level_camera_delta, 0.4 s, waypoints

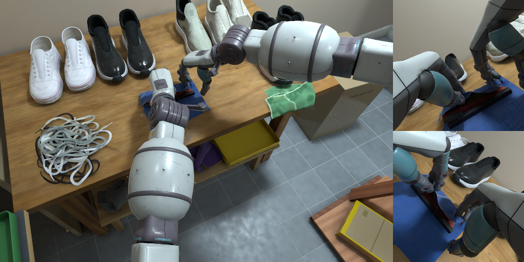R 2 697 667, -5 100 -2, -77 -3 64, 60, tips 21 18 153, 30 98 155, 6 98 155. L -101 673 616, -11 87 48, 30 49 -82, 0, tips 22 -52 155, 30 -68 155, 6 -61 155. Base. Camera 1495, 1 83 56, 100 -1 0

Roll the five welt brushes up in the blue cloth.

R517503483499500506500t500500500m500500500 L500500501499501500500t502481493i499512495m501505497 B500500500
